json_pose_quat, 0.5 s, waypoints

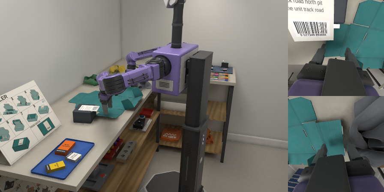R 488 -210 55, -4 17 -98, 22 -96 -17, 64. L 381 255 55, 4 -17 -98, 22 -96 17, 64. Base. Camera -544 1547 768, 43 -82 -37, -88 -47 1
{"right": {"position": [0.488, -0.210, 0.055], "rotation": [0.086, -0.990, -0.112, 0.010], "gripper": 0.064}, "left": {"position": [0.381, 0.255, 0.055], "rotation": [0.087, 0.990, 0.112, 0.009], "gripper": 0.064}, "base": [0.000, 0.000, 0.000]}

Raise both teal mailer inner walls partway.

{"right": {"position": [0.488, -0.206, 0.025], "rotation": [0.139, -0.984, -0.112, 0.014]}, "left": {"position": [0.383, 0.251, 0.025], "rotation": [0.137, 0.984, 0.111, 0.016]}}
